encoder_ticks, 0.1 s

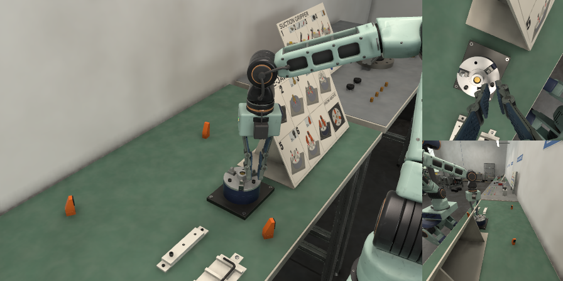R joints 82 44 89 117 133 -70 79, 411 -107 951, 0 0 -100, -78 -62 0, 16. Torso joints 293. Base. Camera -5 614 1573, 51 -67 -54, -79 -61 0
2976,2543,3062,3383,3562,1254,2947,16,293,0,0,2048

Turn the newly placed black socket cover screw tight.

2974,2611,3103,3385,3506,1204,2675,16,293,0,0,2048
